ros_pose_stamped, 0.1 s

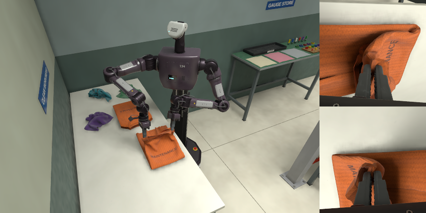R 486 -168 938, 35 9 -93, -77 -54 -34, 4. L 366 2 938, 45 -6 -89, 76 55 34, 5. Base. Camera 1402 172 1921, -78 -19 -60, -22 98 -3
right_pose: {position: {x: 0.4859, y: -0.1681, z: 0.9385}, orientation: {x: -0.868, y: 0.462, z: -0.136, w: 0.124}}
right_gripper: {position: 0.0040}
left_pose: {position: {x: 0.3663, y: 0.0021, z: 0.9378}, orientation: {x: 0.467, y: 0.854, z: 0.084, w: 0.215}}
left_gripper: {position: 0.0054}
base: {forward: 0.0000, left: 0.0000, turn_left: 0.000}

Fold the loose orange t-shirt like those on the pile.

right_pose: {position: {x: 0.4641, y: -0.1835, z: 0.9193}, orientation: {x: -0.869, y: 0.460, z: -0.123, w: 0.133}}
right_gripper: {position: 0.0028}
left_pose: {position: {x: 0.3442, y: -0.0136, z: 0.9184}, orientation: {x: 0.468, y: 0.856, z: 0.094, w: 0.198}}
left_gripper: {position: 0.0034}
